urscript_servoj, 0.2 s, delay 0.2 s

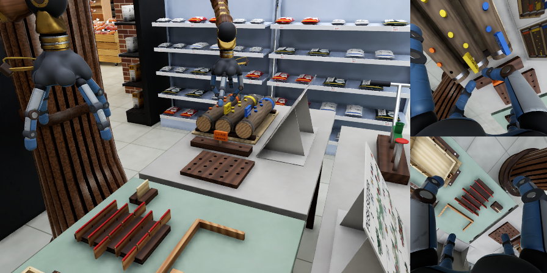R joints 91 60 -102 125 59 -97 -55, 473 -422 340, 0 0 -100, 0 100 0, 195, tips 0 -110 179, 109 0 179, 0 109 179, -109 0 179. L joints 67 77 -128 110 61 -61 -110, 513 359 195, 0 0 -100, 96 27 0, 26, tips 0 24 179, 142 0 161, 0 -23 178, -144 0 159. Torso joints 642. Base. Camera 1100 -882 621, -45 79 -41, 87 48 -2
servoj([1.5970, 1.0542, -1.7866, 2.1801, 1.0269, -1.7005, -0.9662]) # right
rq_move(0) # right
set_thumb([0.000, -0.110, 0.179]) # right
set_index([0.109, 0.000, 0.179]) # right
set_middle([0.000, 0.109, 0.179]) # right
set_ring([-0.109, 0.000, 0.179]) # right
servoj([1.1741, 1.3457, -2.2298, 1.9233, 1.0702, -1.0655, -1.9138]) # left
rq_move(220) # left
set_thumb([0.000, 0.024, 0.179]) # left
set_index([0.142, 0.000, 0.161]) # left
set_middle([0.000, -0.023, 0.178]) # left
set_ring([-0.144, 0.000, 0.159]) # left
set_torso([0.642])
set_base([0.000, 0.000, 0.0000])

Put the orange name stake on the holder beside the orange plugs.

servoj([1.5967, 1.0538, -1.7871, 2.1791, 1.0266, -1.6998, -0.9668]) # right
servoj([1.1621, 1.2653, -2.1771, 1.9073, 1.0344, -1.1463, -1.6135]) # left
rq_move(216) # left
set_thumb([0.000, 0.025, 0.179]) # left
set_index([0.148, 0.000, 0.156]) # left
set_middle([0.000, -0.024, 0.178]) # left
set_ring([-0.146, 0.000, 0.157]) # left
set_base([0.000, 0.000, -0.0002])
